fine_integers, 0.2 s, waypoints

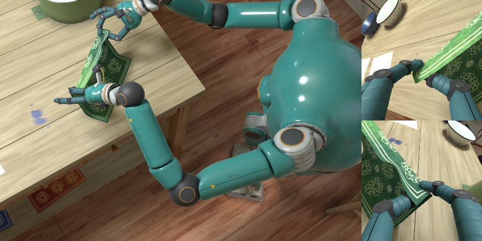R 724 -37 1005, 70 44 -57, 69 -62 38, 21, tips 0 -3 142, 12 4 141, -12 66 146. L 734 194 1023, 78 -14 -61, -55 -63 -55, 21, tips 0 3 142, 12 -5 144, -12 -66 146. Camera 390 662 2124, 2 -38 -92, -97 -22 7
72446,-3685,100531,-23903,-13563,-14400,2090,0,-315,14162,1152,385,14096,-1151,6584,14630,73363,19386,102336,-23241,11918,-12297,2143,0,288,14217,1151,-528,14392,-1151,-6602,14637

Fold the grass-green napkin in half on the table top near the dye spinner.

74673,-3827,98750,-23965,-13768,-14686,629,0,108,13957,1152,-576,13543,-1152,6549,14638,75583,19183,99926,-23252,11855,-12676,1787,0,157,14167,1152,-158,14249,-1152,-6548,14712
